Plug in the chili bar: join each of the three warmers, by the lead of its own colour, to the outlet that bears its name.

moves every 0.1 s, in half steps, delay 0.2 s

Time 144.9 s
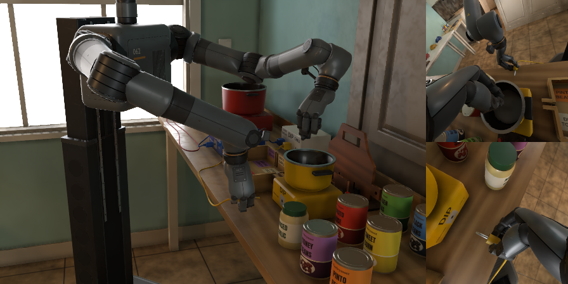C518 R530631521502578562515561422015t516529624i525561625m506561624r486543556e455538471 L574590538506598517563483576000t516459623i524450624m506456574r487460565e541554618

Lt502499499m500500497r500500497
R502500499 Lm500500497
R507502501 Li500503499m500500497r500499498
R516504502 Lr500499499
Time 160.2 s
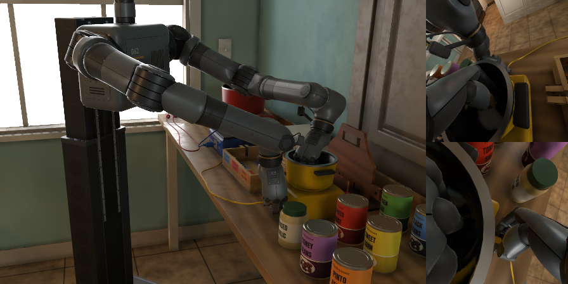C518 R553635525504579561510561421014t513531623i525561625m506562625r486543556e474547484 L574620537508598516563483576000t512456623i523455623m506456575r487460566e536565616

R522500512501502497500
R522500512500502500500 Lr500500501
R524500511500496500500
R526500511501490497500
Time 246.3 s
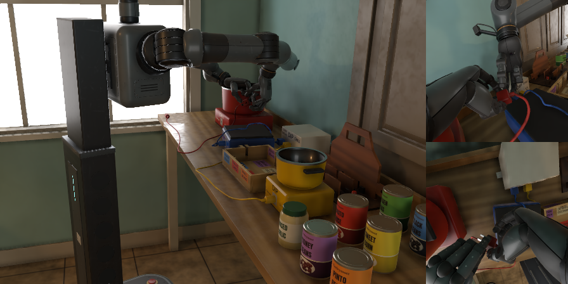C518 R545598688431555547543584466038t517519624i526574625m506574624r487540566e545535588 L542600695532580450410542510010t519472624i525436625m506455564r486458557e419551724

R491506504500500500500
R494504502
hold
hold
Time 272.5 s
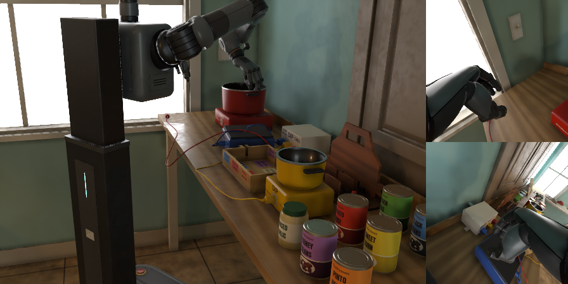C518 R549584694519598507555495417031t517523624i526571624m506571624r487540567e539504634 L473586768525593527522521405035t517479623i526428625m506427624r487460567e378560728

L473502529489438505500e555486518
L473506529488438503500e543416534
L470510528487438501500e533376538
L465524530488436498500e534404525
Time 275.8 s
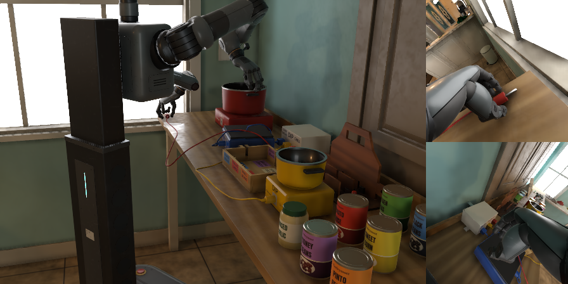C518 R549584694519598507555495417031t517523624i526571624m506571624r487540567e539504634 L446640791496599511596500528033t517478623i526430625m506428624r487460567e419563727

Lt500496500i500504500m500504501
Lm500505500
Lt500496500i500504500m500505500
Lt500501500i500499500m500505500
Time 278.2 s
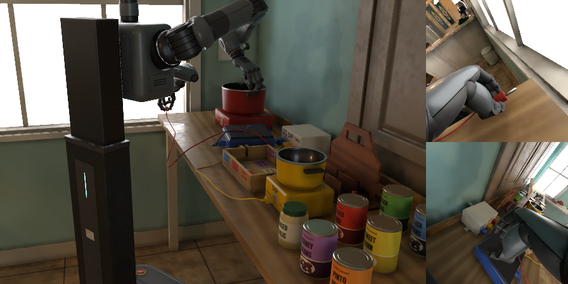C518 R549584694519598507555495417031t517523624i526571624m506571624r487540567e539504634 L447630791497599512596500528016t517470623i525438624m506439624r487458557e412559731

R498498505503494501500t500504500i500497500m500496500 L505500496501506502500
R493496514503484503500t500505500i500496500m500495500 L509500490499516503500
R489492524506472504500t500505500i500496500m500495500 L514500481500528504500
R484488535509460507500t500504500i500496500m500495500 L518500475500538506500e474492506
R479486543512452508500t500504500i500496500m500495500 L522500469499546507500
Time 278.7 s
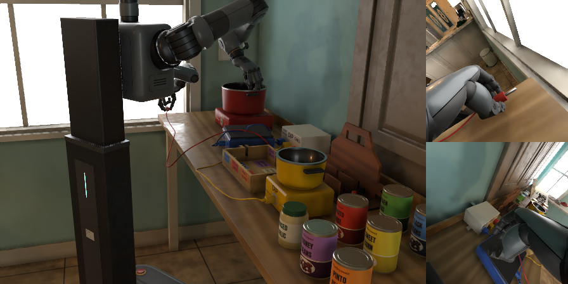C518 R548584696517598510562497421024t517527624i525568624m506567625r487540567e539503633 L448630790496599512598501521016t517470623i525438624m506438624r487458557e410559731

R479486548513446510500t500504500i500496500m500495500 L525498466499552509500t503476491i499511496m500513494r500499500
R480490550514444512500t500504500i500496500m500495500 L528500462499554509500t503473490i499513496m500514494
R480494552512444512500t500505500i500496500m500495500 L528502462499554509500t504470488i499514495m500515493
R480498552510444513500t500505500i500495500m500495500 L528500462501554508500
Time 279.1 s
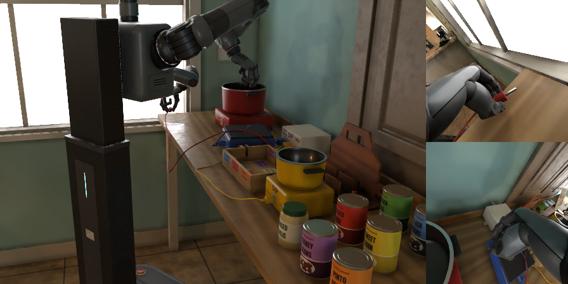C518 R543581708502597524588509454013t517532624i525563625m506560625r487540567e540501629 L454630782494599513598508480015t517470623i525438624m506439624r486457557e404558732

R480500552509446516500t500505500i500495500m500495500 L528500462503556507500t504471488e481486506
R479500554507446517500t500505500i500495500m500495500 L528500462504556509500
R481500553507444517500t499505500i500495500m500495500 L528500462506554508500
R481502553505444517500t499505500i500495500 L529502462505554507500
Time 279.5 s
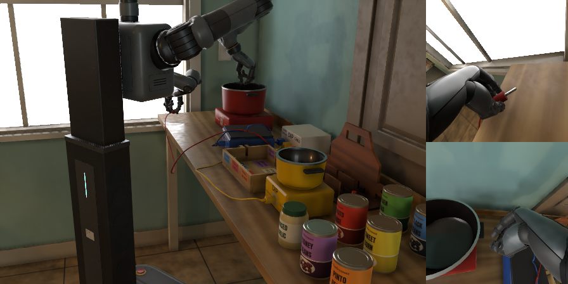C518 R539580718484595526597519489003t517537624i524558625m506555625r487540567e543504626 L459630775494598517583514447015t517470623i525438624m506439624r486457557e400556733

R482502555503444518500t500505498i500497499m500497499 L529502460505554507500
R478502557501444517500t503521492i499489496m500490495r500500498 L532500456504550505500e493488503
R479502559501446517500t504526488i499487494m500488493r500500497 L536500450506546504500e499490503
R479502559499446518500t502518492i499490496m500492495r500500497 L543500443505538502500e513500501
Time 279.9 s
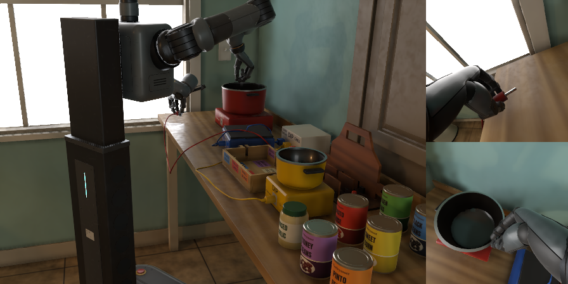C518 R534580730464591518591530529000t517542623i524553624m506551625r487540566e545512628 L465631767497597523555521419015t517470623i525438624m506439624r486457557e397554733

R478504557496446517500t501509497i500494498m500496498r500500497 L551502431503530503500t503478492i499511496m500513494r500500499e527510497
R479504554494448516500t500500499i500499500m500500501r500500497 L557500424503520501500t503480494i499510497m500511495e543518495
R481502549495454515500r500500497 L561500422503512501500e554524490
R484502535498466510500m500500499r500500497 L556502427501506502500e557526487
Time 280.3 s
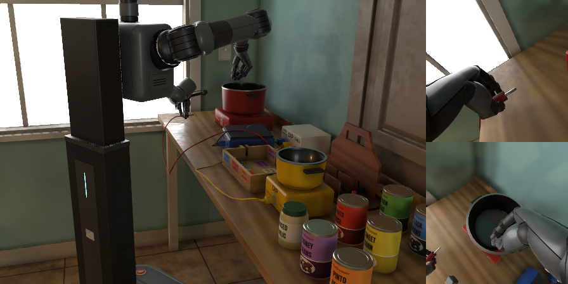C518 R529580743449586495564542564000t516543623i524553625m506550624r487540562e540523640 L477630751501596527530525408016t517470623i525438624m506439624r486457556e403555733

R490500522499480507500m500500499r500501499 L551500435e555520486
R495500509499490503500 L536498452
Rr500501501 L524498470
L511500485
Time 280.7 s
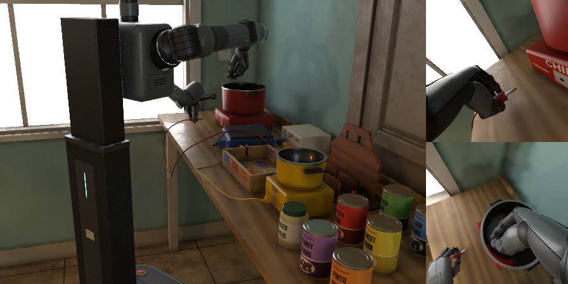C518 R527581748446583484550547573000t516542622i524553625m506550624r487541560e533529649 L487631739501596527527526407016t517471623i525438624m506439624r486457556e414560730

L502500495499502498500
hold
hold
hold
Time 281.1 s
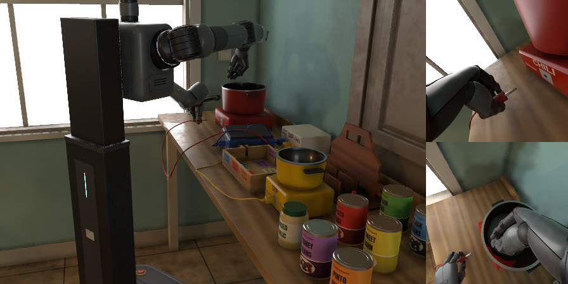C518 R527580748447583483550547573000t516542622i524553625m506550624r487541561e533528649 L489631736502596527527526407016t517471623i525438624m506439624r486457556e415561729

Rt500503500m500499500
hold
hold
Ri500498499
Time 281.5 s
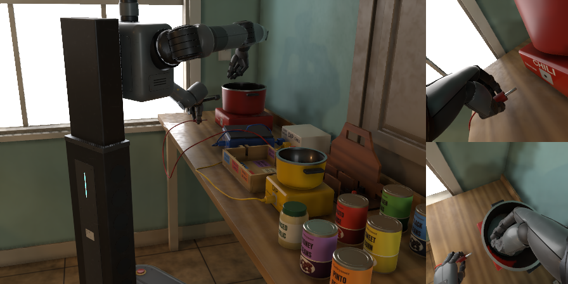C518 R527580748447583484550547573000t516542623i524553625m506550624r487541561e533528649 L489631736502596527527526407016t517471623i525438624m506439624r486457556e415561729

L503500501
L510502502
L519506505
L532508508502502499500
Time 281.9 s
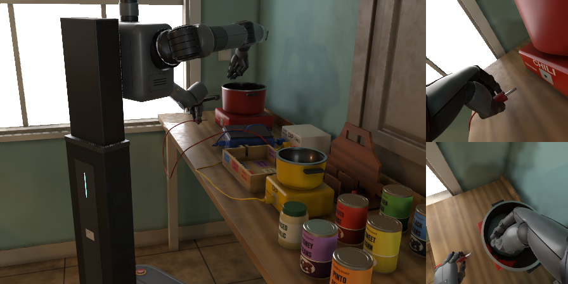C518 R526580748447583484550547573000t516542623i524553625m506551624r487541561e533528649 L489631736502596527527526407016t517471623i525438624m506439624r486457556e416561729

L541510511
L546510511499502498500
L541508511499502498500t502478492i499511496
L532504508t502475490i499512495m500513494r500500501
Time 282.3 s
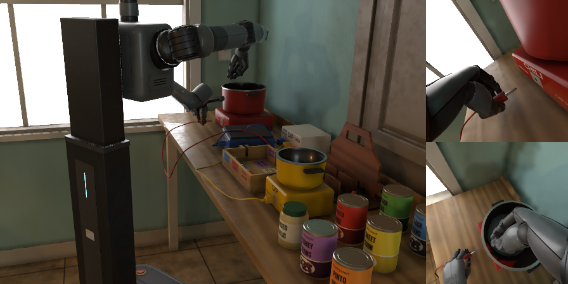C518 R527580748447583484550546573000t516542623i524554625m506551624r487541561e533528649 L496633738503596528526526407016t517471623i525438624m506439624r486457556e422563727

L523502508
L515500505t502480493i499510497m500511495
L507500501e508494499
hold
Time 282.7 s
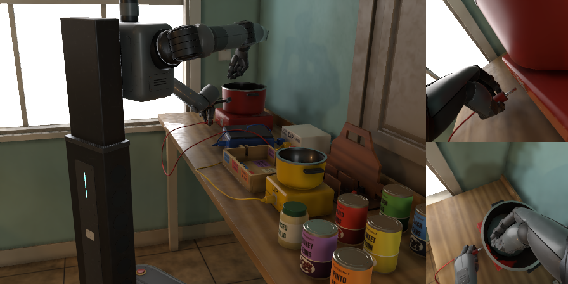C518 R527580748447583484550546573000t516542623i524554625m506551624r487541561e533528649 L503634740503596528526526407015t516470623i525438624m506439624r486457557e426563725

L500500500
L500500500
hold
hold
L503498501
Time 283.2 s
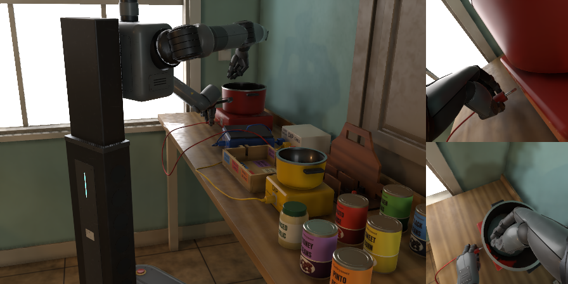C518 R527580748447583484550547573000t516542623i524554625m506551624r487541561e533528649 L504634740504596528525526407016t516470623i525438624m506439624r486457557e426562725

L507498501
L512498504501500497500
L512500504
L512500502
L507500501
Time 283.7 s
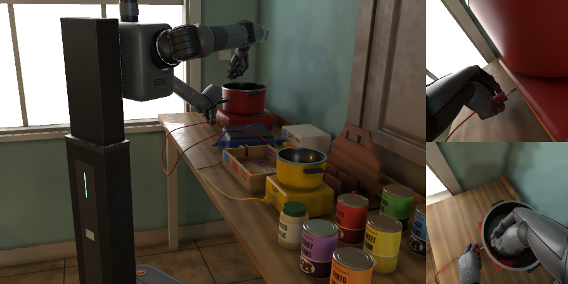C518 R527580748447583484550547573000t516542623i524554625m506551624r487541561e533528649 L506634741504596528526526407016t516470623i525438624m506439624r486457557e428563724

L504498500
hold
hold
L504500500
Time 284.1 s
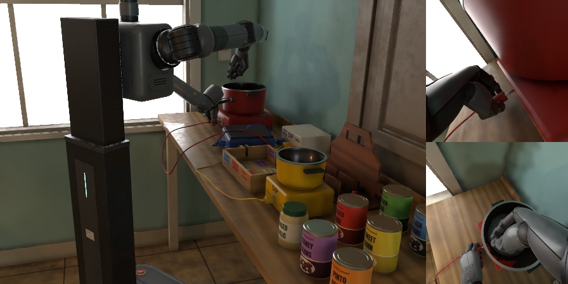C518 R527580748447583484550547573000t516542623i524554625m506551624r487541561e533528649 L507634741505596528526526407016t517470623i525438624m506439624r486457557e429563724

L508500503
L513498505500498500500
L515498505
L514498503500498500500t503478493i499511496
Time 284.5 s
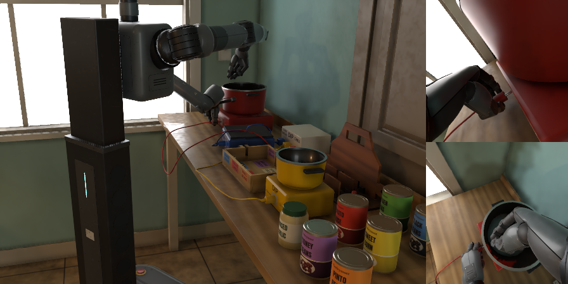C518 R526580748447583484550547573000t516542623i524554625m506551624r487541561e533528649 L508634742504596528526526407016t516471623i525438624m506439624r486457557e430563723

L514498503500498500500t505475491i499512495m500513494
Lt505472489i499514494m500515493
Lt505470489
Lt505470488
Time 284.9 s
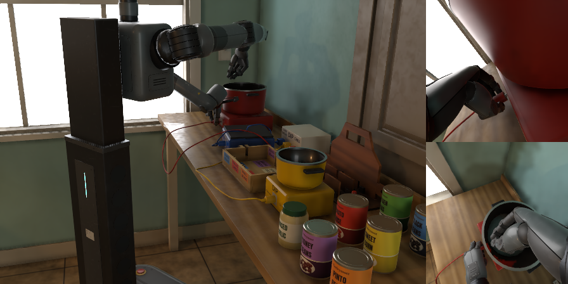C518 R526580748447583484550546573000t516542623i524554625m506551624r487541561e533528649 L510634742503596528528526407015t516471623i525439624m506439624r486457557e432563722

hold
R500502500 Lt504477492i499510496m500512495
R502510499 Lt501492498i500504499m500504498
R502522499 Lt500501500i500499500m500499500
R502538499 Lt500501500i500499500m500499500
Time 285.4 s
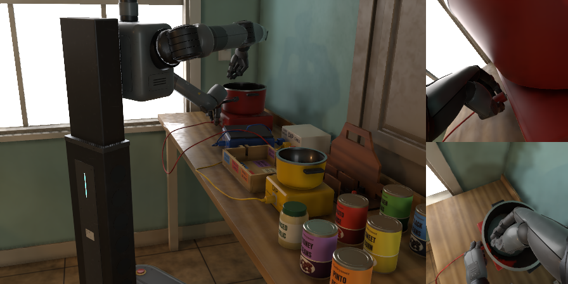C518 R526582748447583484550546573000t516542623i524554625m506551624r487541561e533529649 L510634742503596528528526407017t516471623i525438624m506438624r486457557e432563722

R502554499 Lt500502500i500498500m500498500
R502568499 Lt501502500i500498500m500498500
R500574500 Lt501505500i501494500m500494500r500501501
R498574501 L497500499500500496500t501504500m500494500r500501505
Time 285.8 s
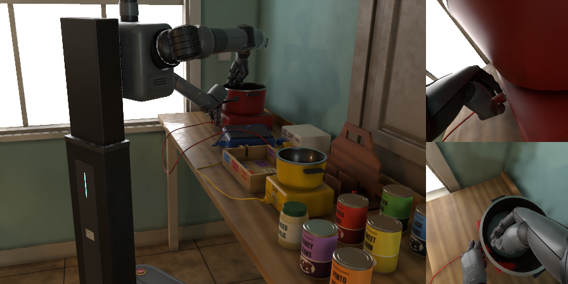C518 R527592748447583484550547573000t516542623i524554625m506551624r487541561e533534649 L510634742504596528527526407021t516474623i525436624m506436625r486457557e432563722

R500570500 L496500500499500492500t501502500r500503506
R498562501 L491502499501502487500r500502507
R498554501 L489502500500504480500i500499501r500501505
R500544500 L489502500501506476500
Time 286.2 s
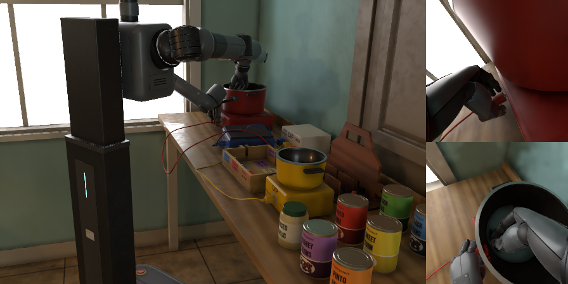C518 R527607748446583483550547573000t516542623i524554625m506551624r487541561e530542650 L510634742509596528528524407030t517477623i526430624m506430625r487460563e429564723

R500534500 L491500499499506477500r500500502e464496517
R502524499 L493500499499504483500
R502514499 L496500500500502489500r500500501
R500506500
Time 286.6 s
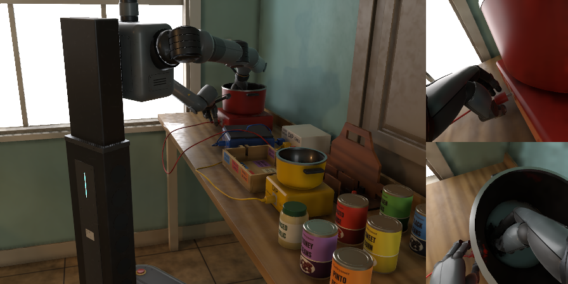C518 R527615748447583483550547573000t516542623i524554625m506551624r487541561e527547651 L508634742526593527528519406031t517477623i526430625m506430625r487460566e422563726

L499500498
hold
hold
L500502500t500498500i500504500m500503500
L500504500502500499500t500496500i499506500m500505500
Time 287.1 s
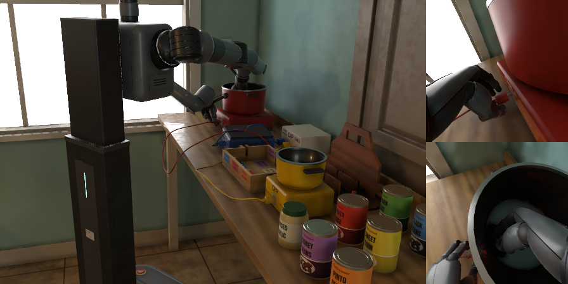C518 R527616748447583484550547573000t516542623i524554625m506551624r487541561e527547651 L508634742527592527528519406031t517477623i526430625m506430625r487460567e421563727

Lt500496500i499506500m500505500
Lt500496500i499506499m500505500
Lt500497500i499507499m500505500
Lt500501500m500505500
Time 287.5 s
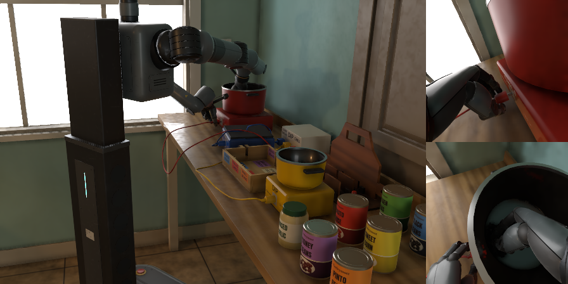C518 R527616748447583484550547573000t516542623i524554625m506551624r487541561e527547651 L508635742528592527528519406021t517473623i525436625m506435625r487460567e421564726

Li500501500m500505500
Li500499500m500505500
Lm500505500
R497500497 L504500498500498500500t500499500i500501500m500501500
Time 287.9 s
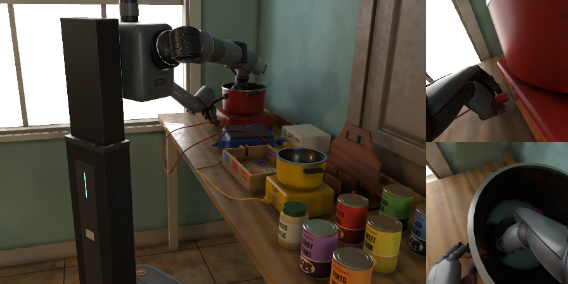C518 R527616748447583484550547573000t516542623i524554625m506551624r487541561e527547651 L508635742528592527528520406019t517475623i525438625m506441625r487460567e421564726

R494500496 L506500500498496501500t501482496i499510497m500507496r500500499
R492500497 L509500501498494501500t503471491i499515495m500512493r500500497
R492500497 L510498502501492502500t504468487i499517493m500515491
R492500497 L512498502501492502500t505464484i498520492m500518490r500500497
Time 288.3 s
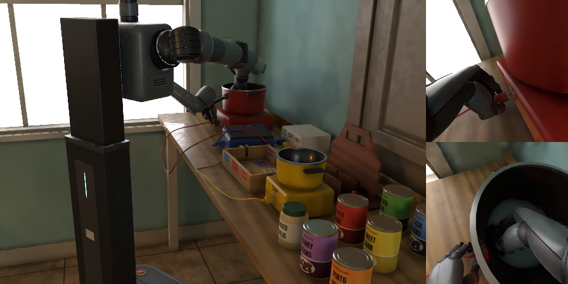C518 R526616747447583484550546573000t516542623i524554625m506551624r487541561e528547651 L509635742526593527531519407014t516471623i525439625m506442624r487460566e422564726

R493500499 L513498501498494501500t507460480i498522490m500520488r500500497
R490500498t501510496i499493498m500495497r500500501 L514498503500494500500t508457476i498525488m500522486r500500497
R488502496t504527486i499484493m500486492 L516496502497494499500t510453471i498527486m500525484r500500497
Rt508540472i498475487m500478485r500500499 L518494506483494496500t511452469i498529485m500526483r500500497
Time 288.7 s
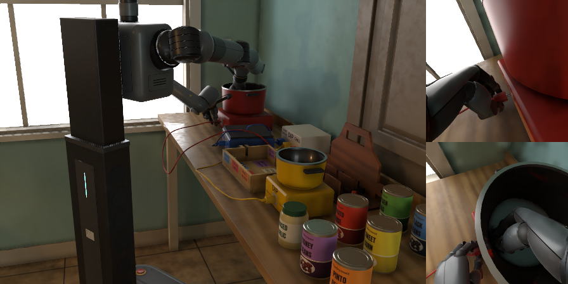C518 R524615747447583484550546573000t516545622i524554625m506551625r487541561e529546650 L509635742523593529537519409012t514469622i525439624m506442624r487460561e425565724

R491502499i498476487r500500497 L518492508472496495500
Rt508535476i498477488m500479486 L518492508484502498500t511452470i498528486m500526484r500499498
Rt507531480i498479489m500481488r500501497 L520494507505508502500
R494502500t506527484i499482491m500483490 L521496504528512504500
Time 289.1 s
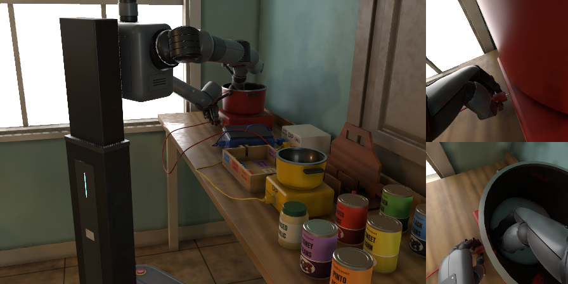C518 R523615747447583484551546573000t515549621i524553625m506550624r487542559e530546649 L510635742522596518538508408011t513468622i525439624m506442624r487459558e424565725

Rt505523488i499484493m500485492r500501500 L523498503541512505500r500499499e537500485
Rt505519491i499486494m500487493r500500501 L523500503538504502500
R491504499t504515493i499489495m500489494r500499502 L525500503523496497500
Rt503510496i499491496m500491495r500499502 L526498504496488491500
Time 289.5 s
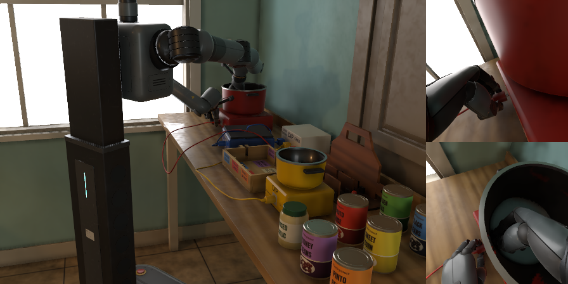C518 R523615746447583484551546573000t516549621i524554625m506551625r487542558e530546649 L510635742520590539535531412011t513468622i525439624m506443624r487458557e429566722

Rt502505498i499493497m500493497r500499502 L524498505475484487500
Rt502504499m500495497r500499502 L521494504463486489500
R489504500t502505498m500494497r500499502 L521490504461490495500
Rt502506498i499491497m500493496r500500502 L524490505478500500500
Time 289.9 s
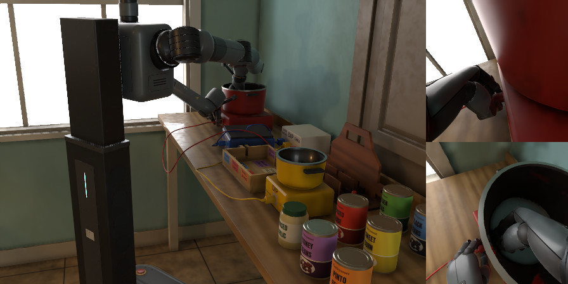C518 R524615746447584484551546573000t516548621i524555625m506552625r487541561e530546649 L512635743521595525547513413010t512468622i525440624m506442624r487458557e429567721

R488504498t503508497 L525490503502508504500
Ri499490497m500492496 L524490501525516507500e527488491
Rt503509496i499490496m500491495 L522492501539520510500
Rt503508497 L521494504535520505500
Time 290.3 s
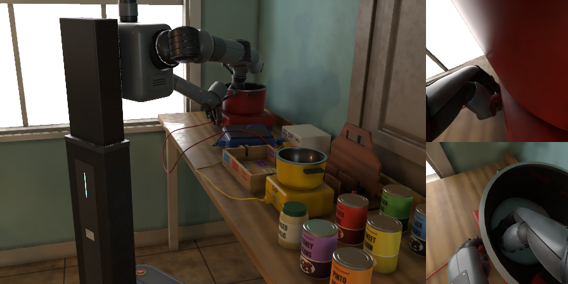C518 R523615746447584484551546573000t516549621i524555625m506552625r487541562e530545649 L512635743517595525544516412010t512468622i525440624m506442624r487458557e431566721

Rt502503499i499493497m500493497 L521494504521514498500
Rt502499501i500495498m500495498 L520494507498504490500
Rr500500501 L523494508481496486500
Rt502500500i499493498 L522494506483494490500
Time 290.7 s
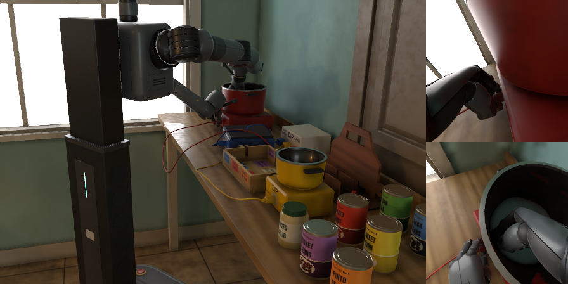C518 R523615746447584484551546573000t516549621i524556625m506553625r487541562e530545649 L512635743518591537538528412010t513468622i525440624m506443624r487458557e431567720

Rt502501500m500494497 L524492505491498495500
Rt502502499i499492497 L523494503
Rt502503499i499492497m500493497
Rt502504499i499491497
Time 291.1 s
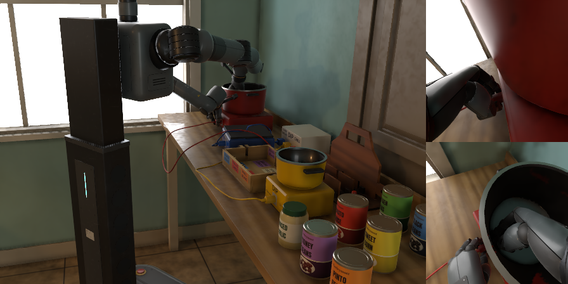C518 R523615746447584484551546573000t516549621i524556625m506553625r487541563e530545649 L512635743519594530543519412010t512468622i525440624m506442624r487458557e430567721

Rt503505498m500492496
Rt503506498i499490497r500500499
R494504502i499490496m500490495 L516494502502512495500
R499504503t502501500i499493497m500493497 L507494501501520493500
R503504503t502499500i500495498m500496498 L503494501501522493500e473484522
R506504504t502501500i500494498m500496498r500500501 L500494500502520495500
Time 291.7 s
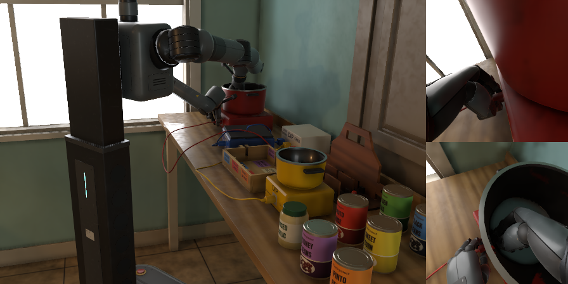C518 R524615747447583484550546573000t516548622i524555625m506552625r487541562e530546649 L512635743522593529538519409010t513468622i525440624m506443624r487458557e428566722

R508502503t502504499m500495498 L497494499502514495500
R510500502t501506498i499493497m500495497 L497494499501510497500t510452469m500523485r500499499
R504498500 L497494499
Ri499493498 L497494499m500521487
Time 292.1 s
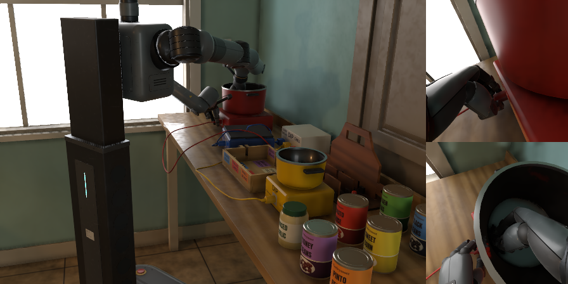C518 R526616747447583483550547573000t516546622i524555625m506551625r487541563e528547650 L511635743527592527529519406009t515468622i525439624m506446623r487458557e424565725

R497498499t502509496i499492497m500494496r500500499
Rt502506498i499493498m500495498r500500497
Rt501498500i500497499m500499500
Rt500498500r500500497 Lt508453469i498529485m500520487
R497498499t500498500i500498499r500500499
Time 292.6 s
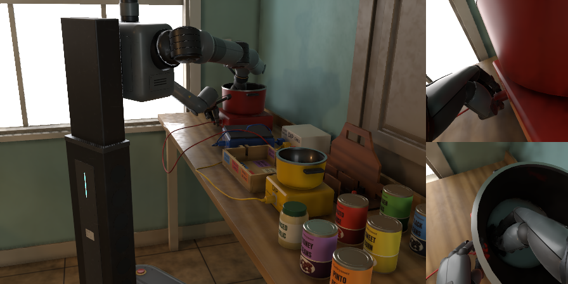C518 R526616747447583484550547573000t516547622i524555625m506551625r487541561e528547651 L511636743527592527529519406009t516468622i525439624m506446623r486457556e423564725

R497498497i500498499m500499499r500500501
hold
Lt507453470
R501498497 L497492499
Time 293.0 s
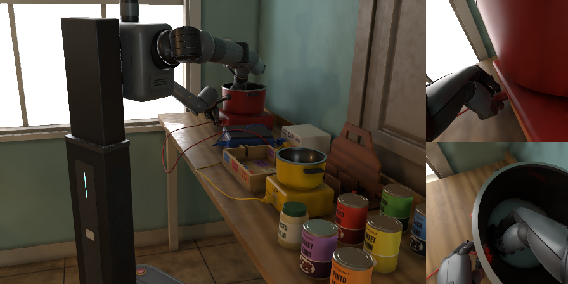C518 R525616747447583484550547573000t516544622i524554625m506551625r487541560e528547650 L511636743527592527529519406009t516468622i525439624m506446623r486457556e423565725

hold
R499496498m500500499 Lt502473489i499515494m500510494
R500490500m500500499 Lt501500500i500501500m500501500
R504476500t501499500i500499500m500500501 Lt500501500i500499500m500499500
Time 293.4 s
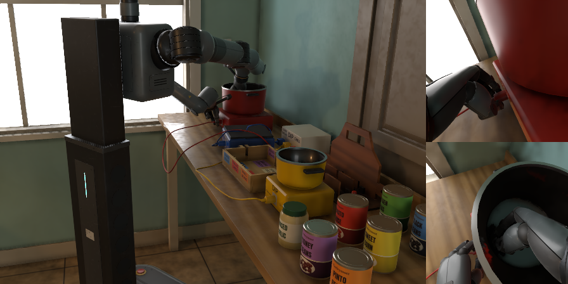C518 R526616747447583483550547573000t516545622i524555625m506551624r487541561e529547650 L511636743527592527529519406009t515468622i525439624m506446623r486457556e423565725

R507460501m500500501 Lt500501500i500499500m500499500
R510440502 Lt500500499i500498500m500498500
R507420501m500500499 Lt500500499i500497500m500498500
R505404502 Lt501504500i501492500m500487500r500501504
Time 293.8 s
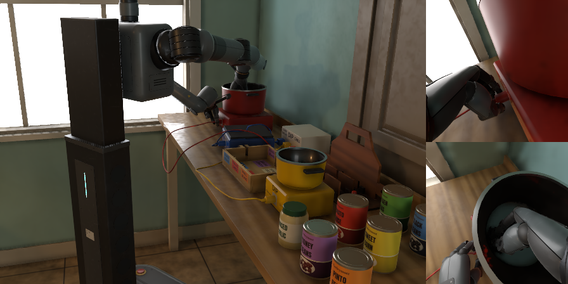C518 R527608748447583484550547573000t517544622i524555625m506551625r487541561e530543650 L511635743528592527528519406016t515473623i525437625m506444624r486457556e423564725

R503396501 Li501494500m500485500r500501505
R502398499 L499498498t502503501i500497500m500487500r500501505
R502408499 L497494499t501500501m500496501r500501505
R502426499 L495484498m500501501r500501505
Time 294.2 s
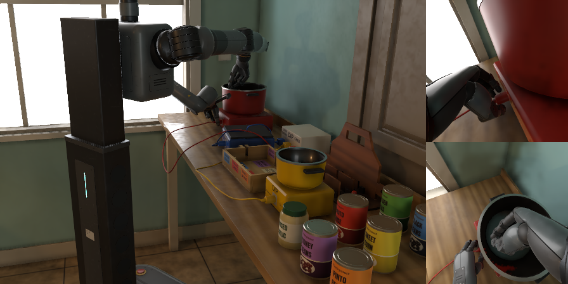C518 R528586748447583484550546573000t517544622i524555625m506551624r487541561e532532649 L511634743528592527528519406030t516477623i526430625m506430624r487458561e423564726

R500450500 L490472498r500501504
R500472500 L485464495
R500488500m500499500 L482458494e480478515
L485460495r500500501e484478513
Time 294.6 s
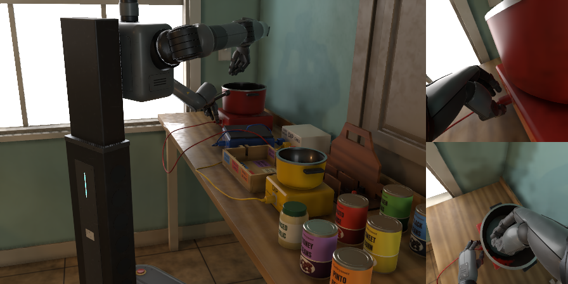C518 R528575748447583484550546573000t517544622i524555625m506552624r487541561e532527649 L509629742528592527528519406029t517476624i526431625m506431625r487460566e420562727

R500500500 L490470496e487484510
L492482497500500500500
hold
hold
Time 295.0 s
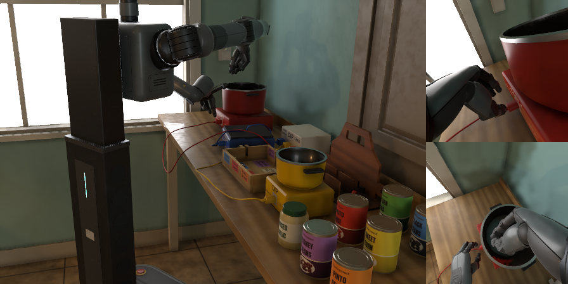C518 R528574748447583484550547573000t517544622i524555625m506551625r487541561e532527649 L507622741528592527528519406028t517476624i526431625m506431625r487460567e417558730

hold
Ri500498499
R500500500
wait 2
R501500487t500497500i500501500m500502500 L492494501t500505500i501494500m500495500
R502498469t500487501i501510501m500512501r500499503 L480484504t500511500i501489500m500489500
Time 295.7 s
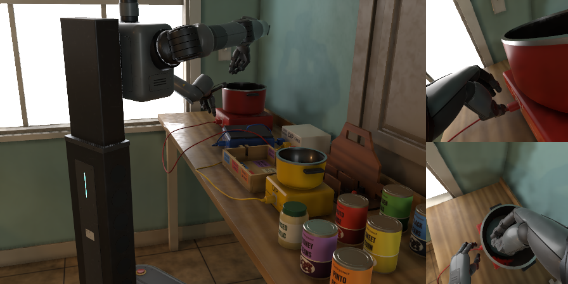C518 R528574748447583484550547573000t517544622i524555625m506551625r487541561e532527649 L506622741528592527528519406028t517476624i526431625m506431625r487460567e417558730

R508496440t500476501i502520501m500522501r500499505e558476437 L464472507t500511500i501489500m500489500
R508494416t500476501i502521500m500523500r500499505 L449460508
R509492397i501514499r500500503 L437450511
R508492390i501505499 L429444512e426458516
